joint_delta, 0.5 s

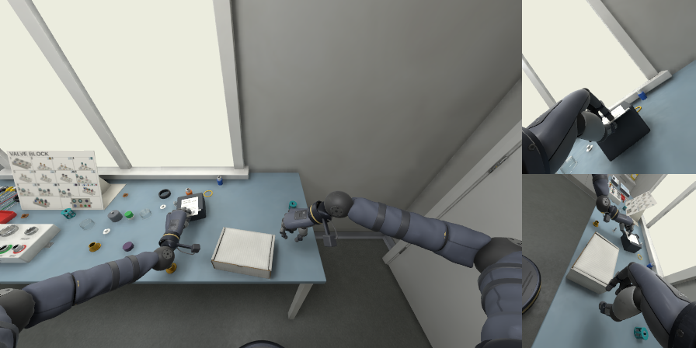R joints 50 57 -69 115 76 -51 -19, 441 -147 157, 0 0 -100, 36 93 0, 12, tips 15 28 125, 15 66 126, 7 43 75, -10 40 66, -21 39 60. L joints 47 46 -94 81 122 50 -44, 636 260 81, 73 -5 -68, -68 5 -73, 0, tips 15 -39 124, 16 -56 125, 6 -44 72, -10 -40 64, -21 -39 58. Torso joints 801. Base. Camera 134 -9 722, 76 -8 -65, -10 -99 0

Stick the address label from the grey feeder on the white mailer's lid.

R500499500499500500500500t500499500i500500500m500500500r500500500l500500500 L500499499497500498501500t500492497i502512495m500500494r500500494l501499495 B500500500
